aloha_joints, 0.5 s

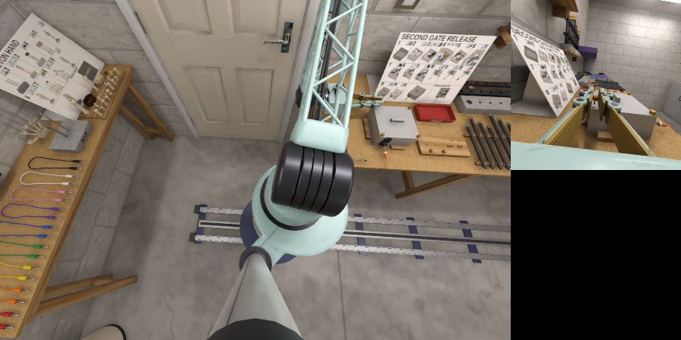R joints 59 73 125 -99 93 19, 51 -672 935, -76 -65 0, -65 76 -1, 12. Torso joints 224. Base. Head -45 69. Camera 20 171 1627, 26 -26 -93, -71 -71 0
[1.021, 1.279, 2.184, -1.726, 1.621, 0.325, 0.07, 0.224, 0.000, 0.000, 0.000, -0.787, 1.199]

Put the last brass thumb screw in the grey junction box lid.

[1.023, 1.292, 2.181, -1.741, 1.631, 0.326, 0.00, 0.224, 0.000, 0.000, 0.000, -0.787, 1.199]
